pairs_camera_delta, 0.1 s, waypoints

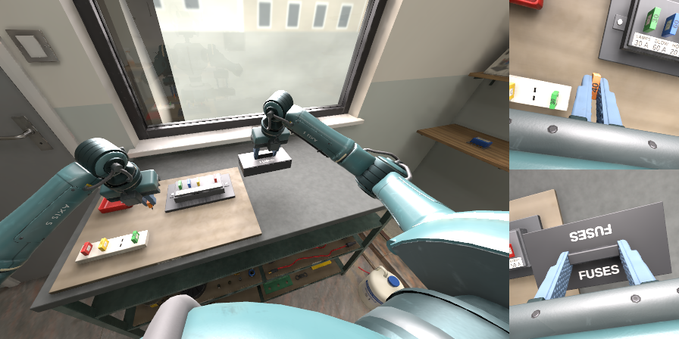R 37 -56 612, -11 51 86, 96 -18 23, 59. L -309 92 498, -9 55 83, 96 -18 22, 8. Base. Camera 505, 0 -78 -62

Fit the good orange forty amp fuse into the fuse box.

R: position x=-1 y=+0 z=+0 rotation rx=-0.2 ry=+0.0 rz=+0.6 grip=-10 | L: position x=+51 y=-34 z=+43 rotation rx=+0.4 ry=+0.5 rz=+0.4 grip=-8 | base forward=+0 left=+0 turn_left=+0.0
